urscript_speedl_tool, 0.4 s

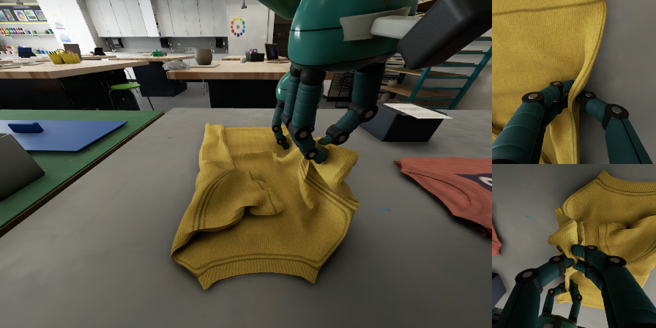R 91 98 179, 11 98 15, -98 14 -17, 0, tips 0 -9 145, 12 4 147, -12 4 147. L 102 179 352, -3 100 4, 99 4 -10, 0, tips 0 6 146, 12 -5 147, -12 -6 147. Base. Head 0 35. Camera 198, 0 57 82, 100 0 0

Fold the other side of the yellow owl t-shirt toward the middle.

speedl(in_tool([-0.001, 0.025, -0.003, 0.05, 0.04, 0.11]), a=5) # right
rq_move(255) # right
set_thumb([0.000, 0.000, 0.000]) # right
set_index([0.000, 0.000, 0.000]) # right
set_middle([0.000, 0.000, 0.000]) # right
speedl(in_tool([-0.003, -0.013, -0.019, -0.21, 0.00, -0.09]), a=5) # left
rq_move(255) # left
set_thumb([0.000, 0.000, 0.000]) # left
set_index([0.000, 0.000, 0.000]) # left
set_middle([0.000, 0.000, 0.000]) # left
set_base([0.000, 0.000, 0.000])
set_head([0.00, 0.00])
